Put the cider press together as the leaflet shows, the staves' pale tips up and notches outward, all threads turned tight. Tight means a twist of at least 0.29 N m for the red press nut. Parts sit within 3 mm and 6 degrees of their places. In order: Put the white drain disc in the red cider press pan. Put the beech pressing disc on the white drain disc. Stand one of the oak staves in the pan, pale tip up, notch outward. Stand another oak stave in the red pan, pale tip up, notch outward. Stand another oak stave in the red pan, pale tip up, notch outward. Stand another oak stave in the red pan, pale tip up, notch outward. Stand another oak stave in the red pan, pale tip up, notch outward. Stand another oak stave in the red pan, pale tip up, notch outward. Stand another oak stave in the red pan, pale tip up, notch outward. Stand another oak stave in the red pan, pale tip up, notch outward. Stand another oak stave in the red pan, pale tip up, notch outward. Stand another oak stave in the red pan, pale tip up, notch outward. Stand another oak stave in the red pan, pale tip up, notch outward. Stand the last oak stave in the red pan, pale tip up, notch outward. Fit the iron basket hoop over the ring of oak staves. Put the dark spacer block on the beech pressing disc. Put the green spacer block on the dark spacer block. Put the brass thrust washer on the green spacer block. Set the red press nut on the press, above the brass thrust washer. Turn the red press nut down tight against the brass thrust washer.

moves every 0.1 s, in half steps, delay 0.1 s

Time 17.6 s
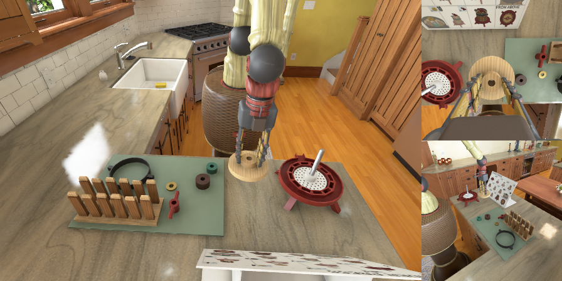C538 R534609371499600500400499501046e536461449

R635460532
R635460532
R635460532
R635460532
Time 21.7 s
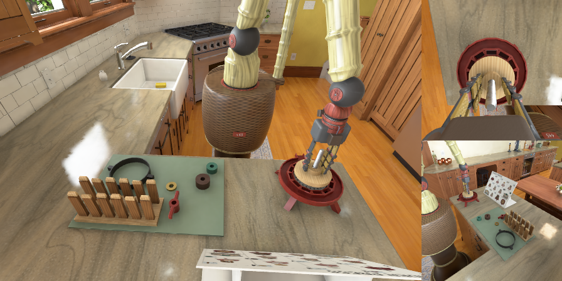C538 R592632384501600500400501501046e566474440

hold
hold
hold
hold
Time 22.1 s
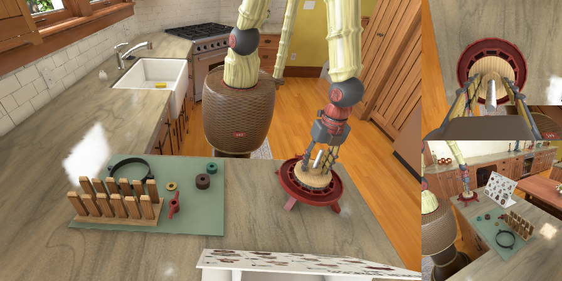C538 R592632384501600500400501501056e567473439

R503490503
R503468503
R503438503
R504410505
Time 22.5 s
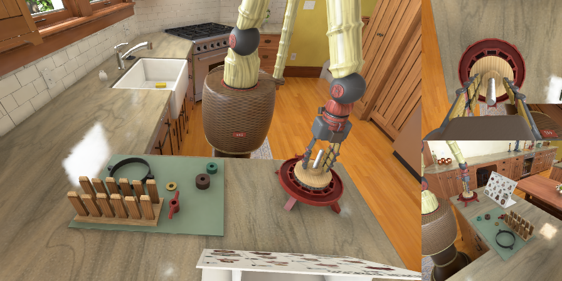C538 R592628384501600500400501501057e566471441

R504390505
R503378503
R487384500501498502500
R459402494501494502500
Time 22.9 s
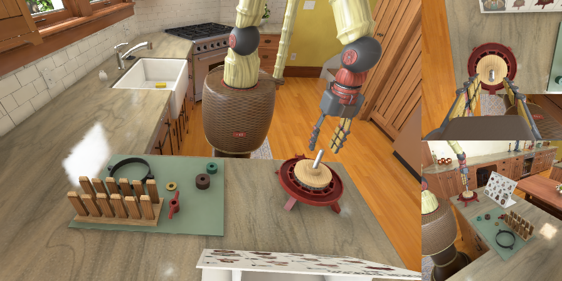C538 R592605384501600499400501500057e560461454

R426438491501486502471
R396474487501476502500
R379504485503466503500
R374522484500458503500
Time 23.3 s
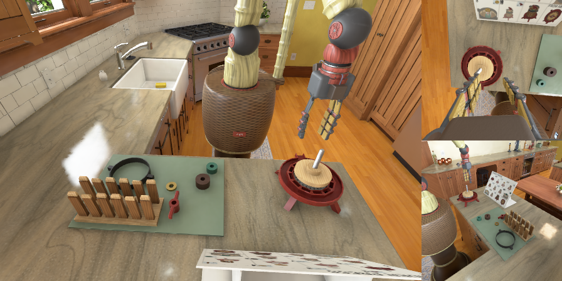C538 R575594382502600500401502488056e550455462

R374530484498454504500
R375532486498452504500
R375532486498450504500
R375532486498450504500
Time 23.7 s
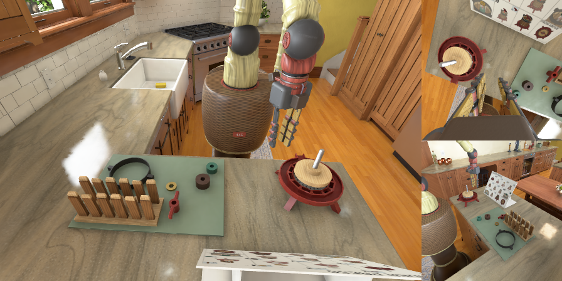C538 R550600378502600500410502457028e542455459

R375532486498450504500
R375532486500450503500
R373534487500450503500
R374532484498450504500
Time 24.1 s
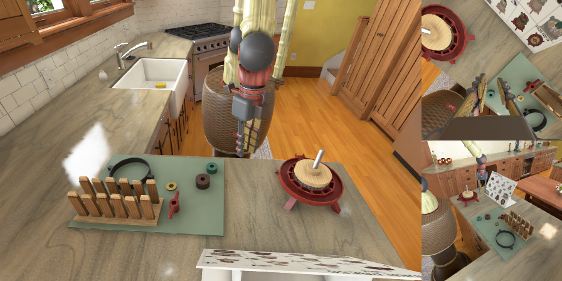C538 R524606374502600501430502428028e533458453

R374532484498450504500
R374532484498450504500
R373532487498452504500
R375532486498452504500
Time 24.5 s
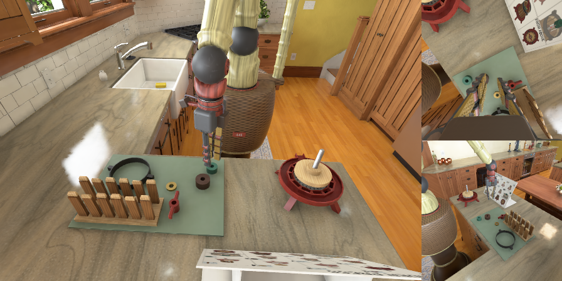C538 R498612370501600500459501409028e521464446

R375532486500454503500
R375534486500460503500
R378532486500470503500
R387528489498480504500
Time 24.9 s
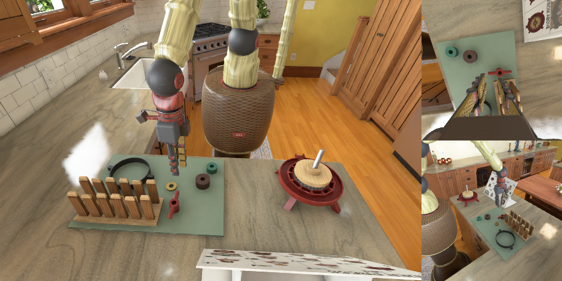C538 R473618367501600501488501401028e508471439

R407524491498488504500
R435518496
R462512498
R484504500
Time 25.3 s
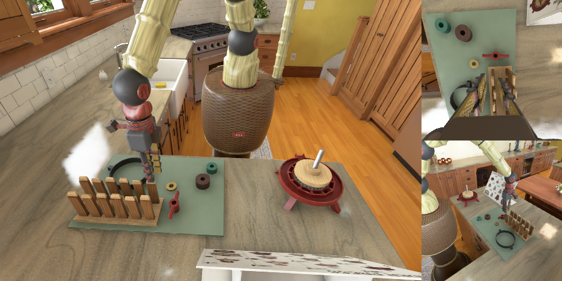C538 R456622364501600500495500400028e497478435

hold
hold
hold
hold
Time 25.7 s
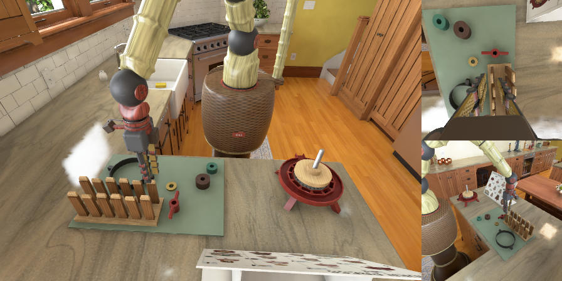C538 R455623364500600500495500400028e496479435

hold
R500500503
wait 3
R503516503
R503532503
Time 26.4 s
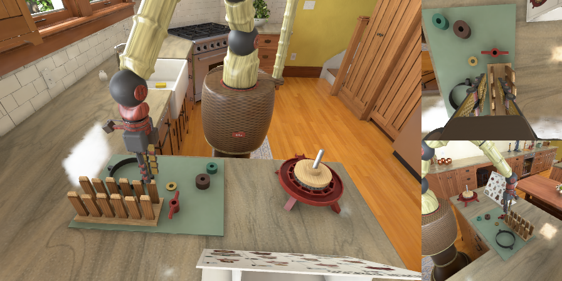C538 R454623364500600500495500400028e496479435

R503546503
R500546500
R501542502
R503532503500500500472
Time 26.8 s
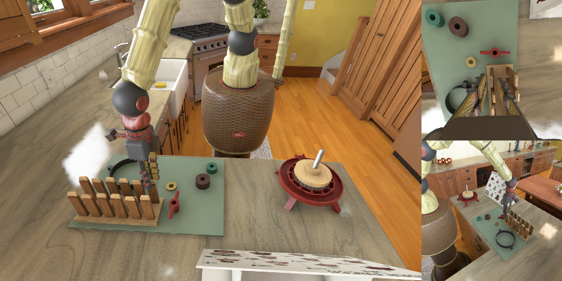C538 R454631364500600500495500400028e494483431

R503516503
hold
R501500502
hold
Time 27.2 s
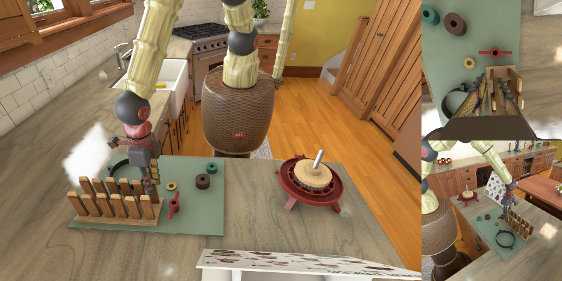C538 R454635364500600501495501400021e493486429

hold
hold
hold
R503496503
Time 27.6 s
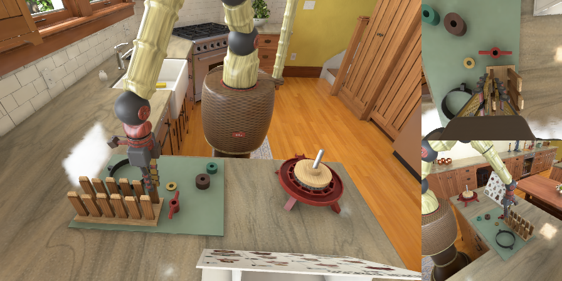C538 R454635364500600501495501400010e493486429

R503480503
R503456503
R501428504
R504410505
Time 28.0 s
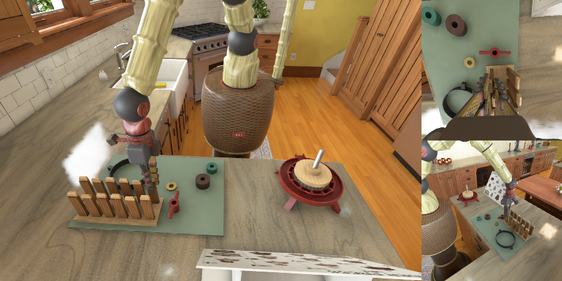C538 R454631364500600500495500400010e494484431

R511400504
R528406506500502500500
R565432507500508500500
R603462512502514499500
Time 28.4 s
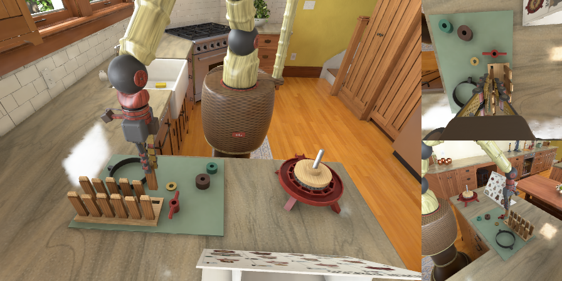C538 R456613364499600500494500400010e500473439

R628486514502524499500
R635494514500532497500
R638498514500536497500
R639500516500538497500
